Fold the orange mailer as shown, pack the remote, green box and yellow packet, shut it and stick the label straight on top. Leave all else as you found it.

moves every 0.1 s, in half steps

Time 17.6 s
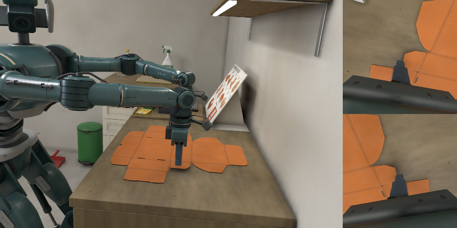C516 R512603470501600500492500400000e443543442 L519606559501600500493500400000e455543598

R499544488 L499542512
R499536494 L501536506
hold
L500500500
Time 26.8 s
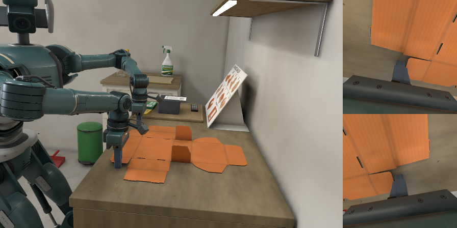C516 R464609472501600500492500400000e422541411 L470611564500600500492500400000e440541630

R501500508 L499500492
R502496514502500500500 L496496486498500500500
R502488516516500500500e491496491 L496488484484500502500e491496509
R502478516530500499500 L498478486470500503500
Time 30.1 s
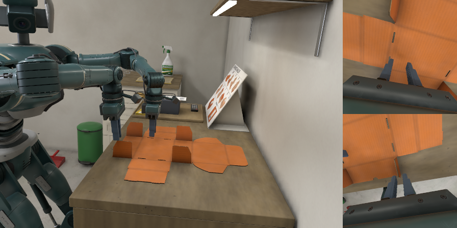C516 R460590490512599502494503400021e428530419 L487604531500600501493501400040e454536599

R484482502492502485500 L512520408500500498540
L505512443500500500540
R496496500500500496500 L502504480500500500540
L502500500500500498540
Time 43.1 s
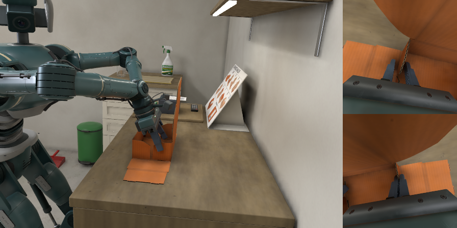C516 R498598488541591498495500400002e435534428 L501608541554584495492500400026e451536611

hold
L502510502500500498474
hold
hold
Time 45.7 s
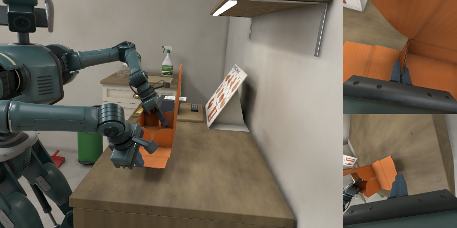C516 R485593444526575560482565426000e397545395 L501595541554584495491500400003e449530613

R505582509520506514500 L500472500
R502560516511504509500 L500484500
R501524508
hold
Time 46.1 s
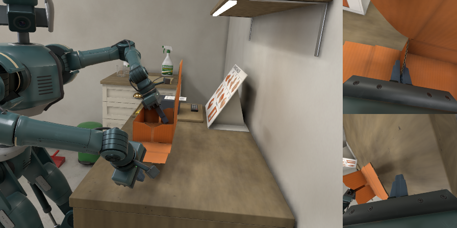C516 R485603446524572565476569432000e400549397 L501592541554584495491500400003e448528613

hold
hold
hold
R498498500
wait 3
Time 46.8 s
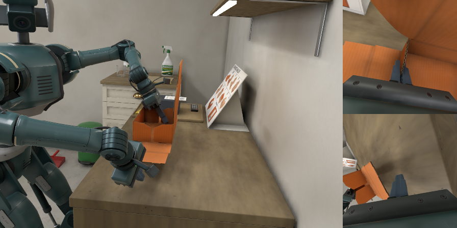C516 R485603446524572565476569432000e400549397 L501592541554584495491500400003e448528613

R503496526 L500502500
R506490550500500498500 L500506500
R506472548499496492500 L500518500
R507454527496492484510 L500532500
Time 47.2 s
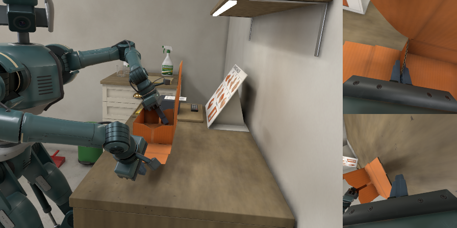C516 R486600454525572565479569431000e401548397 L501594541554584495491500400003e449529613

R509442525492488479509 L500540498
R511440539487486473521 L500542500
R510450555483486472500e511474505 L500542500e504514498
R509462561479488474526 L500538500
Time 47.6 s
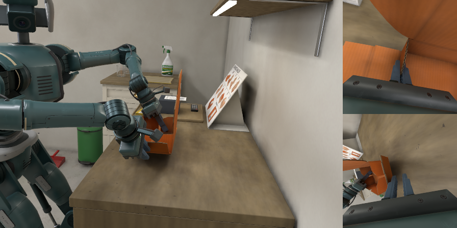C516 R488589461532573561497565424020e401545397 L501602541554584494491499400003e450533612

R510474555478492480500 L500526500
R509484545480496484500 L500518502
R511488539482498488500 L500512500
R511488539482498488515 L500510498
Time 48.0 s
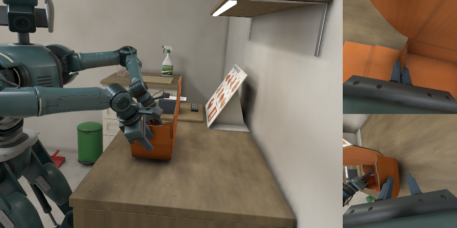C516 R490584471539577551508552415037e407540400 L501607541554584495491499400003e450535611

R516492552476498487500 L500510498
R518496568474500485519 L500510500
R519508574476504487500e562472547 L500510500
R514518567481506490500e558476550 L500510500
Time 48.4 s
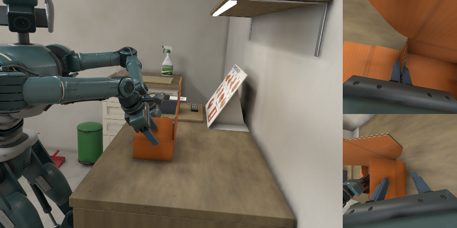C516 R493584484547580537511536407064e417535408 L501608541554584494492499400003e450536611

R509516543489504495500 L498512500
hold
hold
hold
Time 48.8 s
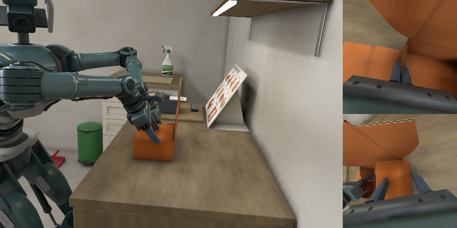C516 R494586489550581532510531406064e422533412 L501608541554584495492500400003e451536611

hold
R510518515492504499500
R515534528484506498497
R515544524475510497500
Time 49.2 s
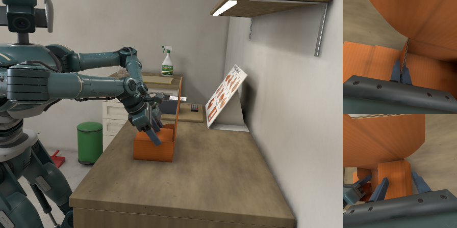C516 R496589492551582527509526404061e426533416 L501608541554584496492500400003e451536610

R509544507471514497493
R506540495470518497500
R503536492471518497492
R503532490474516499500
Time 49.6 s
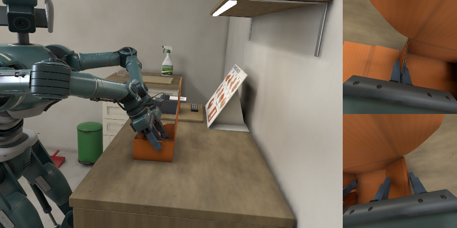C516 R497597493555584504498506400047e434533425 L501608541554584496492500400003e451536610

R505528487474516501493
R505528489476514503500
R505528491480512502500
R503520494488508501500
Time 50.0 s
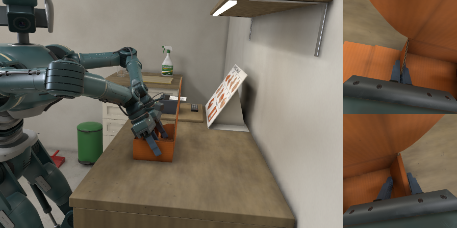C516 R497602490554583485487490401040e439533434 L501608541554584496492500400003e451536610

hold
hold
R500504500500500500500
hold
R500502500500500500492
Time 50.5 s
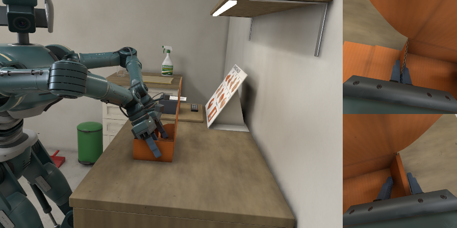C516 R498603490554582482486488402040e439533435 L501608541554584496492500400003e451536610

R499498492
R500492482
R500494482498502502492
hold
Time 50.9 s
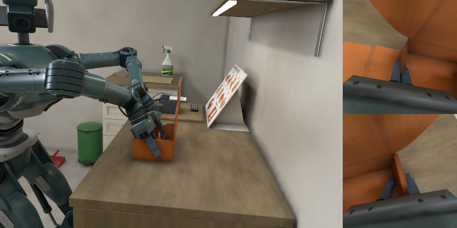C516 R497602489554583483486489402031e438533433 L501608540554584494491499400003e451536611

R503500492498502500492
hold
R503500494496502500492
hold
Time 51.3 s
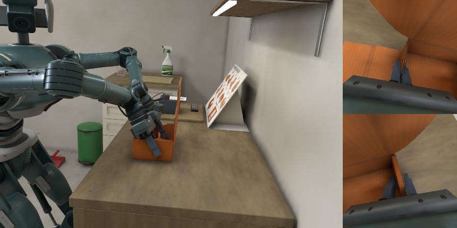C516 R497602488554583483486489402022e438533433 L501608540554584494491499400003e451536611

R502502498496500500492
hold
R502502500498502502492
hold
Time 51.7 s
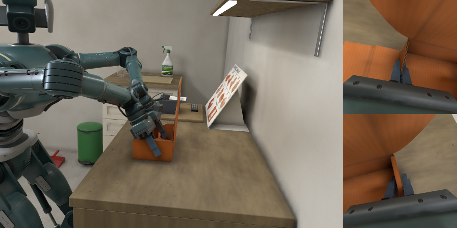C516 R497602487554583483486489402016e438533432 L501608540554584494491499400003e451536611

hold
R502502502496502500500
R502500502496502500494
hold
R504500502
R504500502
R504498502
hold
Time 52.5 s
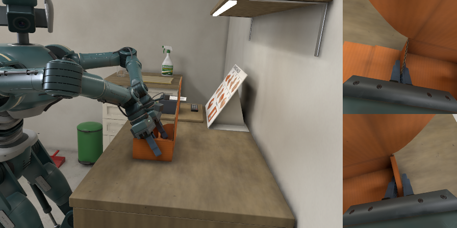C516 R497601487554583484487489401015e437533432 L501608541554584494491499400003e450536611

hold
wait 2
R502512500496504500509
R502526498e507504511
R502532496
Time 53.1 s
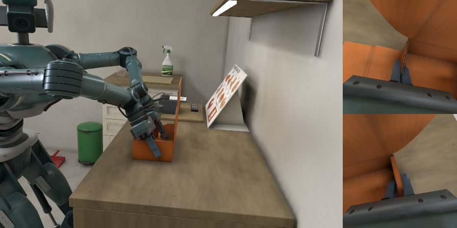C516 R497603487554583483486489402018e438533432 L501608541554584496492500400003e451536610

R502530496498502500509
R500532496
R502530496
hold
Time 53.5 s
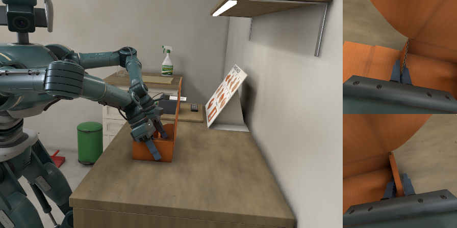C516 R497605487553583483486489402019e438534433 L501608541554584495492500400003e451536610

R502526496498500500509
hold
hold
R502510500504496496490 L500506502500500500519
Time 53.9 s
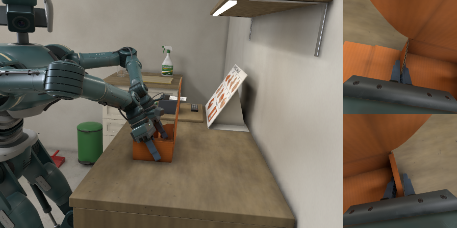C516 R497605487552584483486489402019e438534433 L501608541554584495492500400003e451536610

R500496504511492495500 L498502500
R499492506515490494500 L498496500
R500492504513490494493 L494488501
R502496504507494495495 L476460505
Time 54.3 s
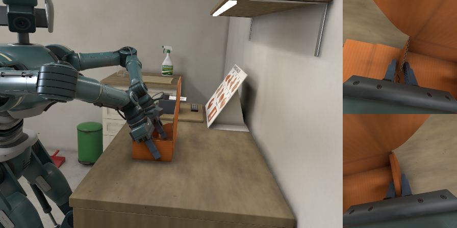C516 R497604488553584495492499400009e435534427 L500607541554584495492500400022e451536611

R502498502502498496495 L455428507
R500498502500500498495 L448412516496502500500
R500500500500500500495 L455418529491504505478
R500500500500500500500 L476436551483510512500
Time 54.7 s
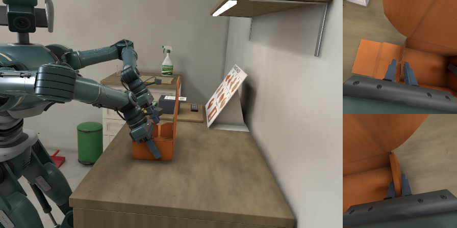C516 R497604488555584496493500400009e435534427 L491591544553584492490497401017e445528619

L496456569476514517500
L507470578472514519500
R500498500 L511478577470512522500
R500490500 L510488573470506522500
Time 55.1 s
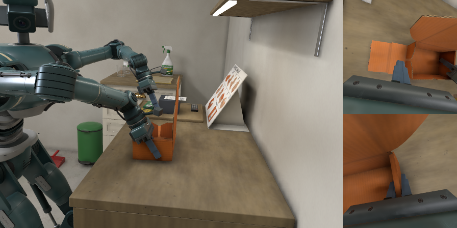C516 R497604488555584496493500400009e435534427 L491584559540587471483476404000e431531639

R500480500 L510500571470500522500
R500468500 L510510569472496521500
R502458500 L510516565472494521500
R502450502 L509518563472492521500
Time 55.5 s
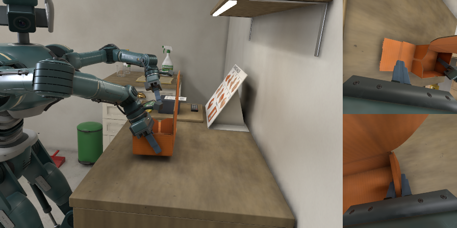C516 R497598488555584496493500400009e434531426 L493585573528584454490455411000e421538647

R500450502 L509518561472492523500
R500452500 L509522557472492523500e485516510
R502454500 L507532547474492523500
R502458500 L506554519476490521500
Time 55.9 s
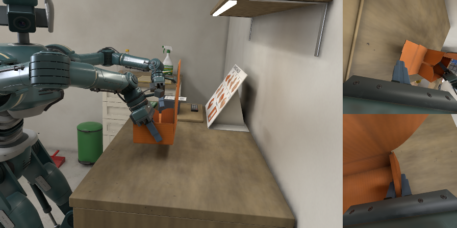C516 R497588488555584496493500400009e432527425 L494590585517577439504437422000e417542650

R502464500 L505572491478492519500
R500480500 L504554483
R500494500 L501522492496498502500
L500500498
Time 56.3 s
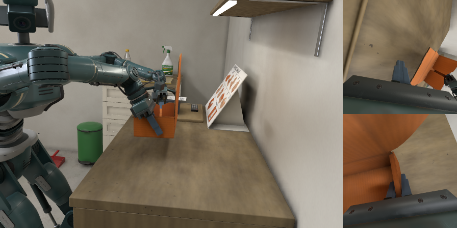C516 R497583488554584496493500400009e431525425 L495600584514572432512431429000e420546649

hold
L500500496
R500504500500500502500 L499498472
R500512500 L496492452
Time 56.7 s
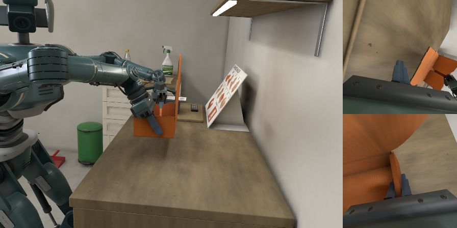C516 R497583488554584496493500400009e431525425 L495600582514572432512431429000e420546648

R500528498502500502500 L499476456501504492500
R500544498 L501462474502508484510
R498552500 L503454473505512477509e502480498
R498554502 L503454459509514473520
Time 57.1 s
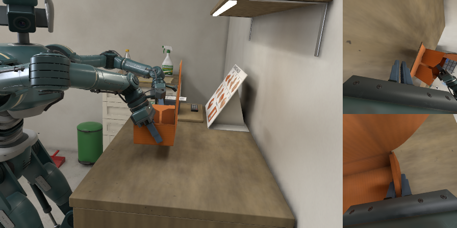C516 R497591488553584497493501400009e432529425 L495593575518572433502431427008e421544648

R498554502e511520511 L502462443513514470500
R498550500 L499474438517512470523
R500536500 L500484446519508476500
R500522500 L503490455518504482500
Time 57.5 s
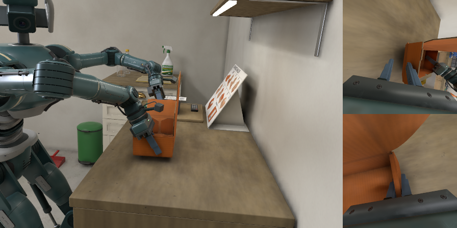C516 R497601488554584497493501400009e434533426 L495587563527575439482442421036e425540645

R500516500 L504492461517502486500
R500514502498500500500 L505494459517500486516
R498514500 L506494445520500482500e538468461
R498512500 L508498431524500479519e548460446
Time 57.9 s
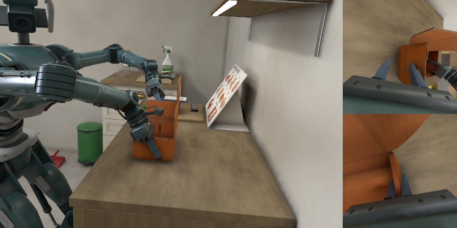C516 R497604488553585496492500400009e435534427 L497585554535579449476455414052e431535639

R498512500 L505510425522496483500e553464435
R500512500 L504520433517492488500
L503516457509494493500
hold
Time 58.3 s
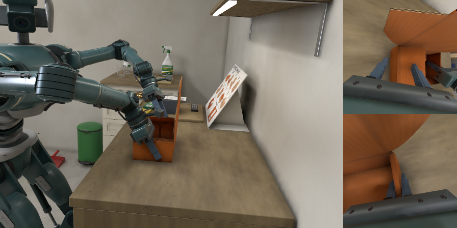C516 R497605488552585496492500400009e435535427 L497588540544581461475469408063e440529628

L500504498
hold
hold
L502504496
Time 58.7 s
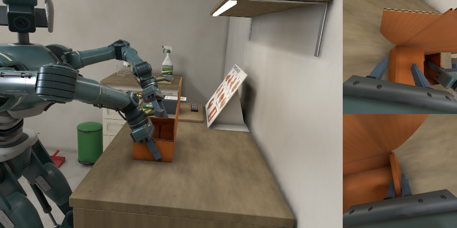C516 R497605488552585496493500400009e435535427 L497588540544581461475469408063e440529628

L504516483508496497500
L507532471515490494500
L507542477523486493500
L505544491528484495490
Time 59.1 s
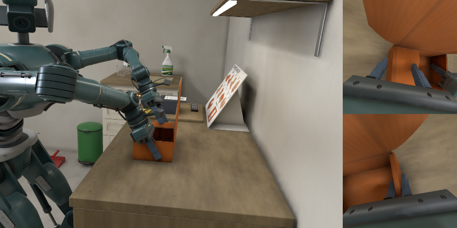C516 R497605488553585496493500400009e435535427 L498593536549582471480479404064e445529620

L504538504528482495500
L505536507527482493484
L505532509527482493500
L505528511526484497494
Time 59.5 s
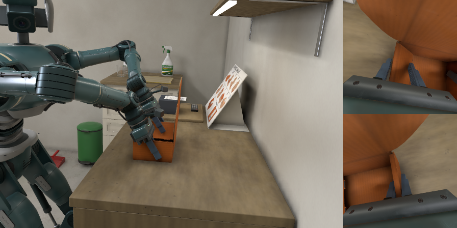C516 R497605488553585496492500400009e435535427 L499600537555583494491498400046e450528608

L505528511522484499500
L505530509520486500500
L502520504
L502510500506498499497
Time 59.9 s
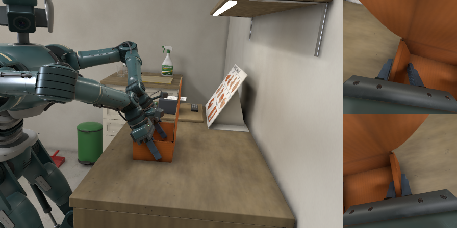C516 R497605488553585496493500400009e435535427 L499605539555583510500512401041e453529600

L502504500502500500496
hold
L502502500500500500492
L501498508
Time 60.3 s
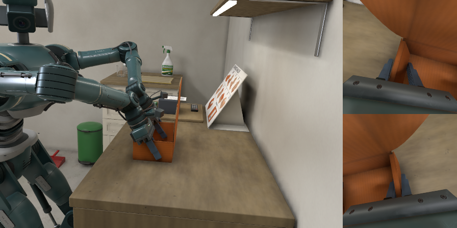C516 R497605488553585496492500400009e435535427 L500605539555583510500512401037e453529600

L502494516
L504494516502500500492
hold
hold
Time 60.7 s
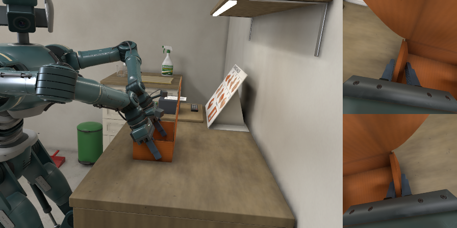C516 R497605489553585497493501400009e435535427 L499604541556583509499511401029e452529602

L503498506504498502492
hold
L503500506502498500492
hold
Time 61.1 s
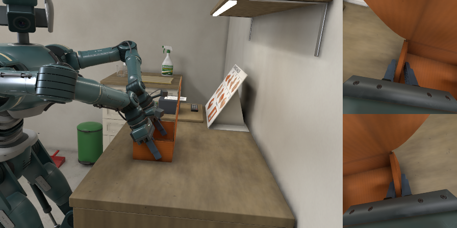C516 R497605489553585497493501400009e435535427 L499604541555583509499511401021e452529603

L504500502504498502492
L504498502504498502500
L502498500502498500493
hold
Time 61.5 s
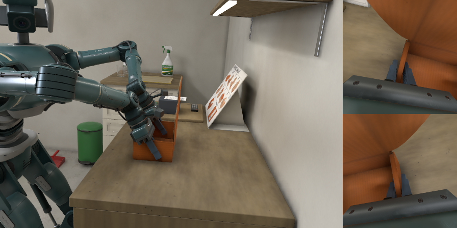C516 R497605488553585497493501400009e435535427 L500604542555583509499511401016e452528603

L502498498
hold
L502498498504498500494
hold
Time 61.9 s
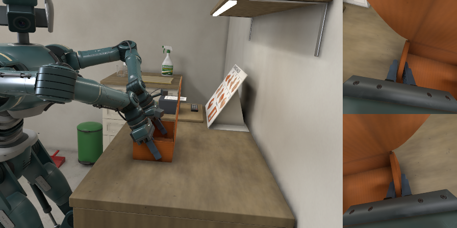C516 R497605488553585497493501400009e435535427 L500603542555583508499511401015e452528603

hold
hold
L502514502504496500509
L502528504
L502532504
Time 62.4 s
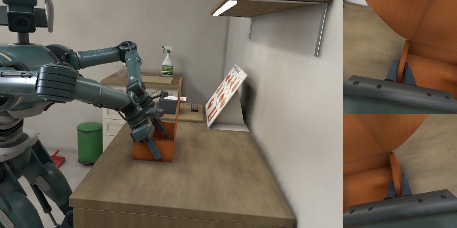C516 R497605488553585496493500400009e435535427 L500605542556583508498510401015e452529604

L503532506
L503538506
L503540508506494501509
L503530506504496502509
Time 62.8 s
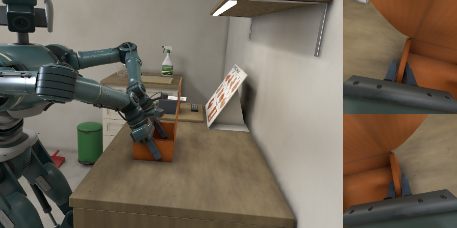C516 R497605488553585496493500400009e435535427 L500607542555583509499511401019e452531603

hold
hold
R500504498 L502510500496500498490
R500500500 L500498496490504497500
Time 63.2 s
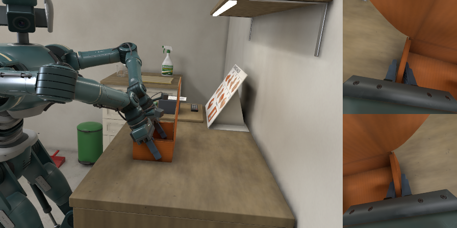C516 R497605488553585496493500400009e435535427 L499607542553584507499509400017e452531604

R500498500 L499494494486508498500e491494525
R500496500 L502492496486510498492
R500480500 L502476498492506497494
R500462500 L502462500498502496495
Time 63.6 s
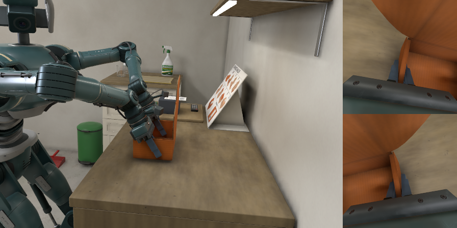C516 R497602489554584496493500400009e435534427 L499604541553584496493500400009e450530610

R500468498 L500466498502500496495
L500486498502500498495
hold
hold
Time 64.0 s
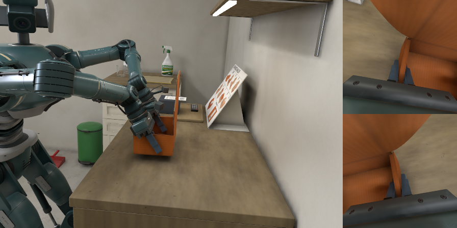C516 R497599489554584496493500400009e434532426 L499601541554584497493500400009e449528610

R498500500500502504500
hold
B500501500
R500502500 B500503498
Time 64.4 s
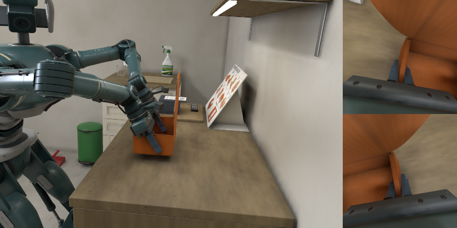C516 R497599489554584496493500400009e434532427 L499601541553585496493500400009e449528610

B499507496
B499511494
B498515492
B498518490
